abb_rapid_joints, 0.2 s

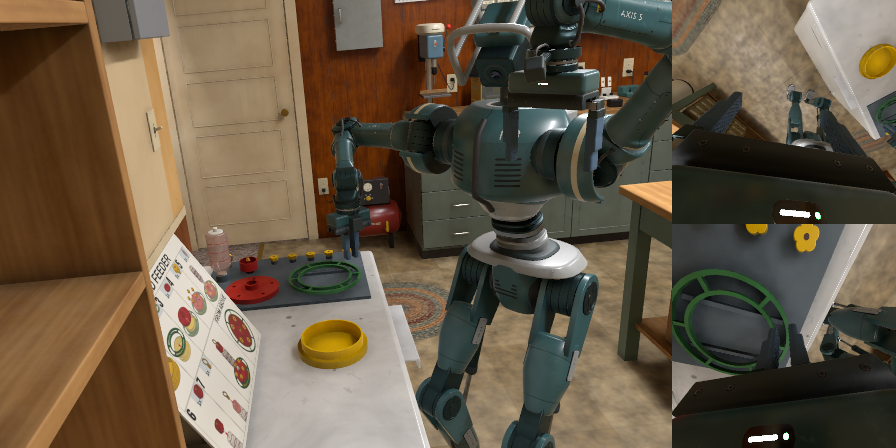R joints 108 96 -128 142 -108 79 -32, 248 -334 59, 0 0 -100, -99 17 -1, 14. L joints -22 142 39 78 135 -103 22, 435 318 444, 0 0 -100, 0 -100 0, 110. Torso joints 421. Base. Camera 1187 716 653, -61 -72 -34, -74 67 -8
T_ROB_R: MoveAbsJ [107.9,96.2,-128.0,142.1,-107.7,79.3,-32.0], vmax, fine, tool0;
T_ROB_R: g_MoveTo 14.5;
T_ROB_L: MoveAbsJ [-22.4,141.7,39.5,78.0,135.4,-102.7,21.6], vmax, fine, tool0;
T_ROB_L: g_MoveTo 110.0;
Set_torso [420.7];
Set_base [0.0,0.0,0.0];

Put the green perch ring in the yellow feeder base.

T_ROB_R: MoveAbsJ [107.0,95.9,-128.7,142.0,-109.0,78.1,-31.8], vmax, fine, tool0;
Set_base [-0.1,-0.1,0.0];
